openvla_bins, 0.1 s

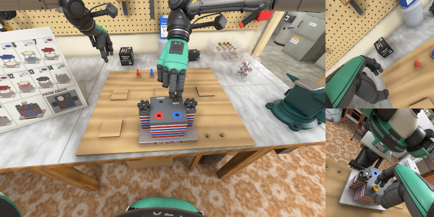R 41 -52 378, -4 74 67, -19 65 -73, 23, tips 15 28 125, 24 66 126, 6 66 125, -10 40 66, -21 39 60. L -236 -226 532, -1 67 75, 7 74 -66, 46, tips 15 -17 124, 24 -77 125, 6 -77 125, -10 -40 66, -21 -39 59. Base. Head 3 44. Camera 395, 0 -66 -75

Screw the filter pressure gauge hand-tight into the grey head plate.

128 128 129 127 104 101 60 128 128 128 128 128 128 128 128 128 128 128 128 128 128 128 128 128 128 128 128 128 121 128 128 128 128 128 128 128 128 128 128 128 128 128 128 128 128 128 128 128 128
